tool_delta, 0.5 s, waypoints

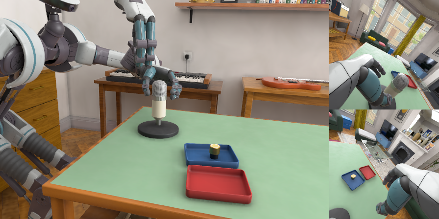R -59 67 675, 1 100 0, 32 0 -95, 65, tips 22 15 153, 30 101 155, 6 101 154. L -9 201 880, 2 47 -88, -100 0 -2, 68, tips 21 -14 153, 30 -102 155, 6 -102 154. Camera 323, 1 29 96, 100 -3 0

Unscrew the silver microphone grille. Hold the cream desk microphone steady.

R582398535500500569501t500500500i500500500m500500500 L496503507500503500501t500500500i500500500m500500500
